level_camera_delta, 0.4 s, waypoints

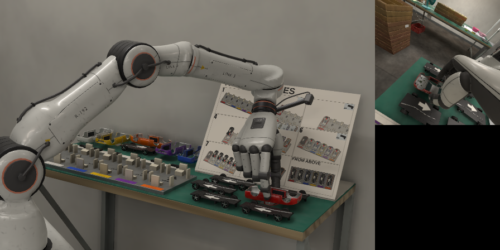R 234 465 1444, 19 98 -9, -43 0 -90, 30, tips 22 30 176, 22 102 178, 9 61 99, -14 57 89, -30 57 80. Base. Camera 497, 1 21 98, 100 -5 0

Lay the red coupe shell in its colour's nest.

R473446515500495501485t501519496i502483496m501500494r500501495l500501496 B500500500
